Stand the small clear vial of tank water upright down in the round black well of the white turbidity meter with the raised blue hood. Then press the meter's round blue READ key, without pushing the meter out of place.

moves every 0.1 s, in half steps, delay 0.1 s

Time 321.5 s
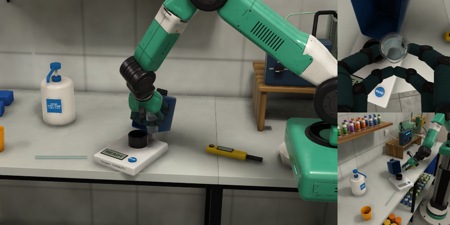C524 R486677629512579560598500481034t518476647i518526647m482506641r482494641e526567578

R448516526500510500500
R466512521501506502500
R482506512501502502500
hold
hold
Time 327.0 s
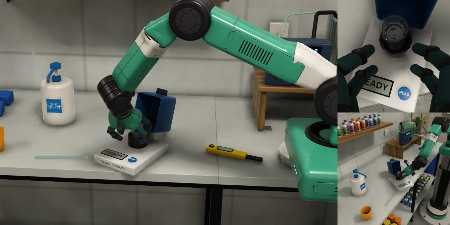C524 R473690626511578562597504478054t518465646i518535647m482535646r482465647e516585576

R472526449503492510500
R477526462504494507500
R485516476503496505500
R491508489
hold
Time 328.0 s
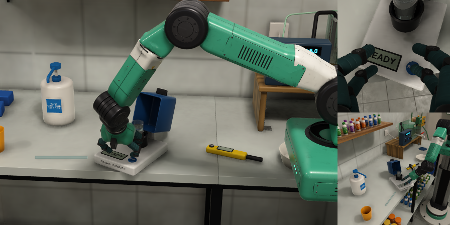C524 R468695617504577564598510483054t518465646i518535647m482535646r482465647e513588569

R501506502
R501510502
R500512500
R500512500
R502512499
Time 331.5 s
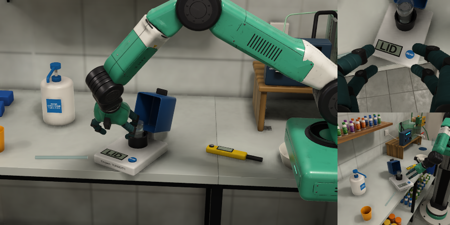C524 R466674607504577564598510483054t518465646i518535647m482536646r482465647e519575562

done
